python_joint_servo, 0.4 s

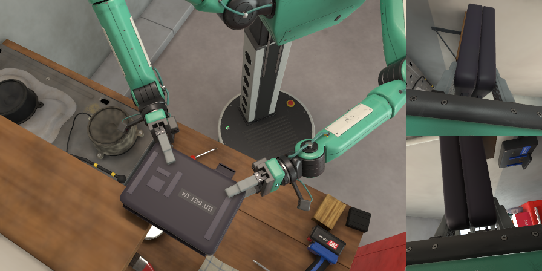R joints 18 133 -67 133 -72 -55 -94, 423 -574 552, 100 -3 -1, -1 -1 -100, 52. L joints 75 -21 -78 57 -46 13 24, 551 -473 549, 5 -100 1, -1 1 100, 52. Torso joints 848. Camera 732 -558 1321, -41 10 -91, 37 93 -7
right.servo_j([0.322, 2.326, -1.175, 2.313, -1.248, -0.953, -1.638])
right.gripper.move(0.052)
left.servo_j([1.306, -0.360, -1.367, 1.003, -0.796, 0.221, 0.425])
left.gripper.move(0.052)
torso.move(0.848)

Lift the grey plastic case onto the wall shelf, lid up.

right.servo_j([0.327, 2.315, -1.177, 2.310, -1.238, -0.962, -1.634])
right.gripper.move(0.042)
left.servo_j([1.320, -0.357, -1.383, 0.998, -0.795, 0.225, 0.438])
left.gripper.move(0.092)
